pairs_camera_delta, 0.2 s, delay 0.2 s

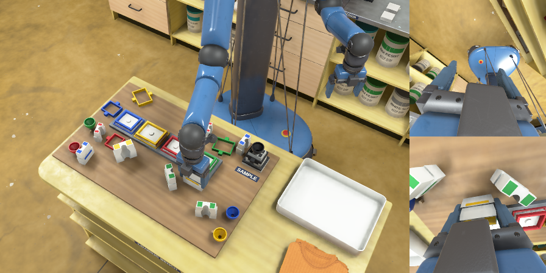R -36 135 1321, 0 60 80, -84 -43 33, 73. L 502 -160 1472, 1 60 80, -100 6 -4, 94. Base. Camera 1188, 0 -60 -80

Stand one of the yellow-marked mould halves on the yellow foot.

R: position x=+0 y=-7 z=-8 rotation rx=-0.1 ry=+0.0 rz=+0.0 grip=-6 | L: position x=+0 y=+0 z=+0 | base forward=+0 left=+0 turn_left=+0.0
